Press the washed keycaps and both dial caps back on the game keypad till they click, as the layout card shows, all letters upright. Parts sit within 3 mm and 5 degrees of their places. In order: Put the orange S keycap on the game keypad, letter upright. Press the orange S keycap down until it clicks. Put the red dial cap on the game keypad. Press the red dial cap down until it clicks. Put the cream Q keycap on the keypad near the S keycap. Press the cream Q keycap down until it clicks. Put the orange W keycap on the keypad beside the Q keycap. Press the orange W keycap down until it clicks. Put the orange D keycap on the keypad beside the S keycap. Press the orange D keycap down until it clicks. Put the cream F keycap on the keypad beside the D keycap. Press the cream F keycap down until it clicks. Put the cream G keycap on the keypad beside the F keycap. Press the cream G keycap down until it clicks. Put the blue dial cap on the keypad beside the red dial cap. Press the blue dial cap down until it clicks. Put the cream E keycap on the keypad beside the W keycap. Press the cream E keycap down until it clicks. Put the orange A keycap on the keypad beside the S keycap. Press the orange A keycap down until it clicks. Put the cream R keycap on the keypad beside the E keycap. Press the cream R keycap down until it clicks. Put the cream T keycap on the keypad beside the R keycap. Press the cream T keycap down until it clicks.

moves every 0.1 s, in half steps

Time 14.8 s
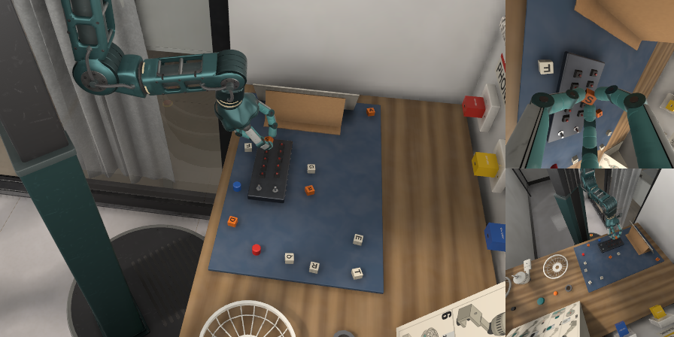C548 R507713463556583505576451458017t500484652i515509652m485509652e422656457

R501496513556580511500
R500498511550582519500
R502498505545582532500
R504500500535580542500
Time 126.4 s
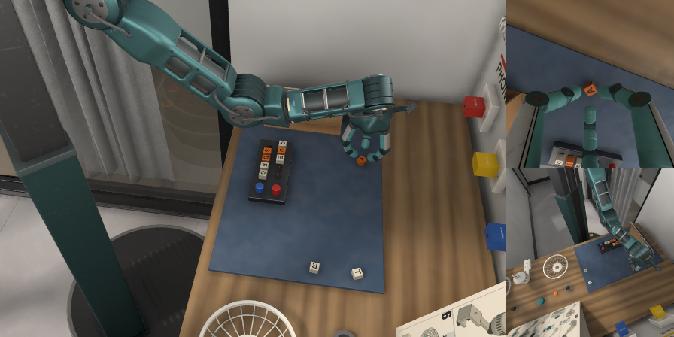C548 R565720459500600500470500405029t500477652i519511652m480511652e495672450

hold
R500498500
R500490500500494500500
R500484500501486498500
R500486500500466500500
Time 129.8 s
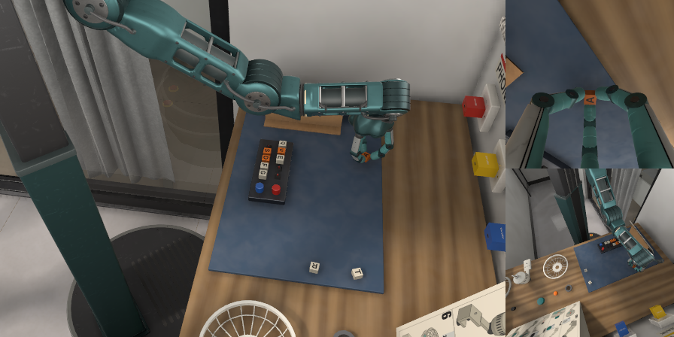C548 R568721459511599500529497404018t500483653i516509652m486508652e502664449

R570464480483438440500
R571476476473426442500
R560484478461420451500
R544488481451418460500
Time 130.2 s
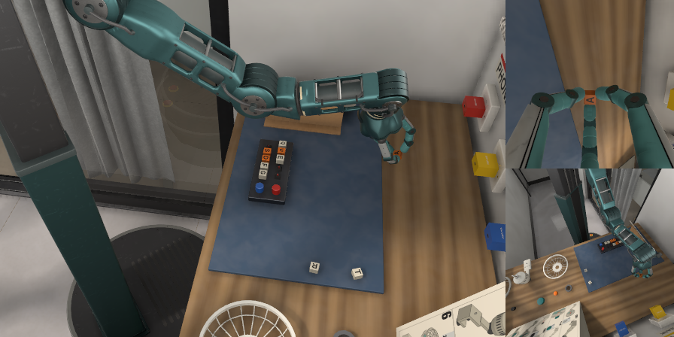C548 R584714453551586498564461434018t500483653i516509652m486508652e501665449

R520492486442418473500
R499496491437418484500t500505497i493495496m505497497
R476498495436418494500t500506497i492494496m506497497
R456496496434420500500i492494496m507497497
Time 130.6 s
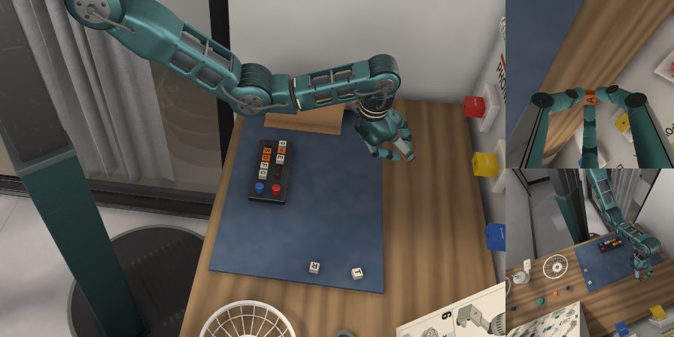C548 R585713451563578498578437504018t500483652i516509652m486508652e497670455

R435496501433420502500i492494496
R419498505433418502500i492494496
R403498512435418503500i492494496
R391498516435418501500i492494496m506497497
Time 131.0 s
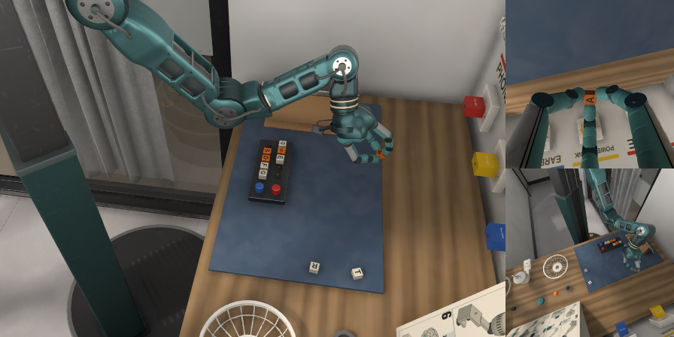C548 R571712452563578498559454566018t500483652i516509652m486508652e481685461

R380498518437418503500i492494496m506497497
R374498522439418509500i492494496
R374498526442418516500i492494496
R374500531448416525500i492494496
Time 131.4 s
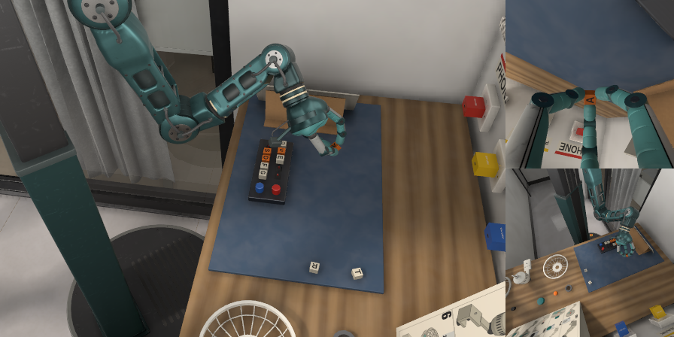C548 R542712457557582500499500600018t500483652i516509652m486508652e453697461

R376504532453414533500i492494496
R383506532459416540500i492493496
R395510533468420545500i492493496
R411514532474430546500i492493496m506497497
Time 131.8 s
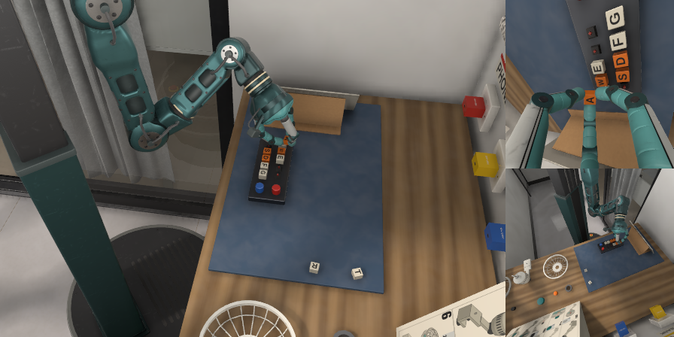C548 R516713464531595501439519577018t500483652i516509652m486508652e437700458

R445520521484454537500i492493495m506497497
R476522512493476525500i492493495m506497497
R494516504i493494496m504498498
Rt500505498i495495497m503499498
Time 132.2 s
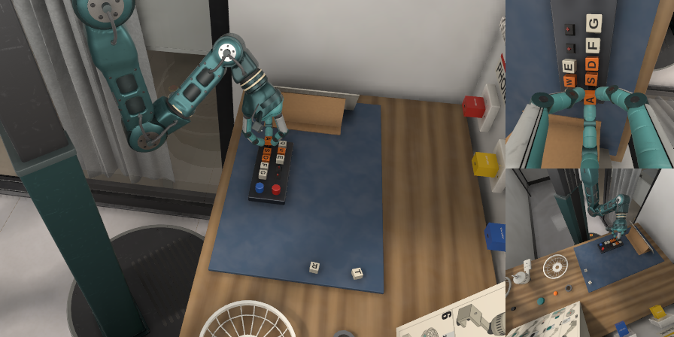C548 R508717467513599498420511559018t500483652i515509652m486508652e437700458

Ri495495497
Ri494495497m503499499
R500500500i494494497
R500506500i494494497
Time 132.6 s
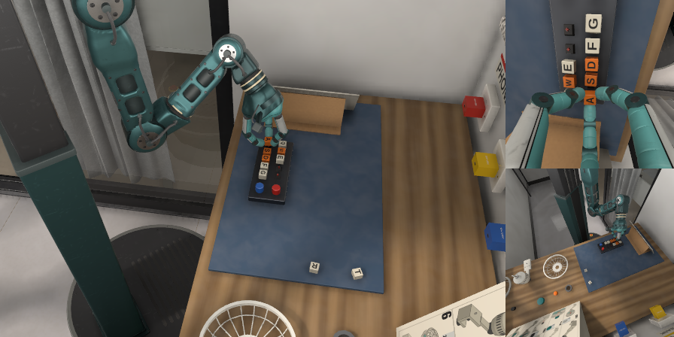C548 R508717467512599498420511560018t500483652i516509652m485509652e437700458

R500512500500502500500i494494497m504498498
R500514500i494494497
R500512500i494494497
R500510500i494494496
